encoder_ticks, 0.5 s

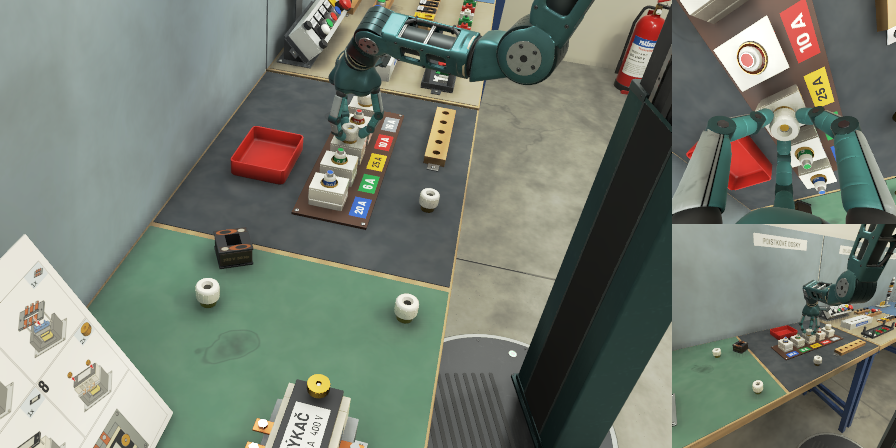R joints 34 9 79 -28 -58 -132, 387 -261 71, 0 0 -100, -29 96 0, 32, tips 0 -23 153, 21 12 153, -21 12 153. Torso joints 827. Base. Camera 548 881 749, -10 -77 -62, -99 7 8
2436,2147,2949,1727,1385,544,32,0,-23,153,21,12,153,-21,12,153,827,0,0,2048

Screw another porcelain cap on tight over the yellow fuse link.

2396,2299,2720,1608,1011,1198,15,0,-11,147,4,2,144,-5,3,145,827,0,0,2048
